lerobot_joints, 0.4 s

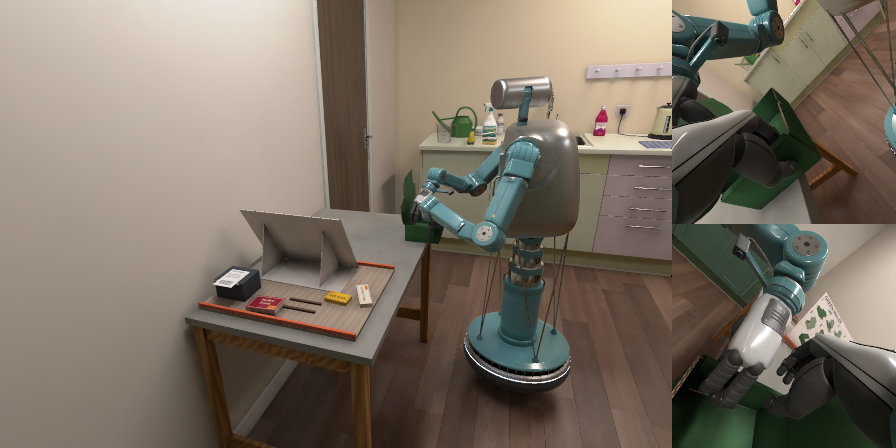R joints 42 4 -51 98 33 -65 -16, 466 109 106, 22 14 -96, 30 93 21, 31, tips 15 22 125, 21 70 125, 4 66 125. L joints 22 34 -29 112 69 -70 -52, 400 115 43, 10 -15 -98, -7 99 -15, 5, tips 15 -38 123, 21 -58 125, 4 -59 124. Torso joints 283. Base. Camera 131 1803 771, 37 -86 -37, -93 -37 -6
{"right_j1.pos": 42.1, "right_j2.pos": 3.8, "right_j3.pos": -50.7, "right_j4.pos": 98.2, "right_j5.pos": 33.4, "right_j6.pos": -65.3, "right_j7.pos": -15.7, "right_grip.pos": 33, "right_thumb_x.pos": 15.5, "right_thumb_y.pos": 21.8, "right_thumb_z.pos": 124.6, "right_index_x.pos": 20.7, "right_index_y.pos": 70.1, "right_index_z.pos": 125.4, "right_middle_x.pos": 4.4, "right_middle_y.pos": 65.9, "right_middle_z.pos": 125.4, "left_j1.pos": 21.8, "left_j2.pos": 34.1, "left_j3.pos": -29.1, "left_j4.pos": 111.7, "left_j5.pos": 69.1, "left_j6.pos": -69.9, "left_j7.pos": -52.4, "left_grip.pos": 5, "left_thumb_x.pos": 15.4, "left_thumb_y.pos": -38.3, "left_thumb_z.pos": 122.7, "left_index_x.pos": 21.1, "left_index_y.pos": -57.6, "left_index_z.pos": 124.7, "left_middle_x.pos": 4.5, "left_middle_y.pos": -58.9, "left_middle_z.pos": 123.9, "t1.pos": 282.5, "forward.pos": 0.0, "left.pos": 0.0, "turn_left.pos": 0.0}

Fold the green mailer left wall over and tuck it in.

{"right_j1.pos": 42.3, "right_j2.pos": 3.0, "right_j3.pos": -50.9, "right_j4.pos": 97.1, "right_j5.pos": 33.1, "right_j6.pos": -64.8, "right_j7.pos": -15.9, "right_grip.pos": 17, "right_thumb_x.pos": 15.5, "right_thumb_y.pos": 29.6, "right_thumb_z.pos": 124.6, "right_index_x.pos": 20.7, "right_index_y.pos": 62.0, "right_index_z.pos": 125.4, "right_middle_x.pos": 4.4, "right_middle_y.pos": 57.8, "right_middle_z.pos": 125.4, "left_j1.pos": 21.7, "left_j2.pos": 34.1, "left_j3.pos": -29.0, "left_j4.pos": 111.7, "left_j5.pos": 69.2, "left_j6.pos": -69.9, "left_j7.pos": -52.5, "left_grip.pos": 0, "left_thumb_x.pos": 17.2, "left_thumb_y.pos": -47.8, "left_thumb_z.pos": 119.7, "left_index_x.pos": 20.3, "left_index_y.pos": -50.6, "left_index_z.pos": 121.5, "left_middle_x.pos": 4.6, "left_middle_y.pos": -53.1, "left_middle_z.pos": 121.1, "t1.pos": 282.5, "forward.pos": 0.1, "left.pos": 0.0, "turn_left.pos": 0.0}
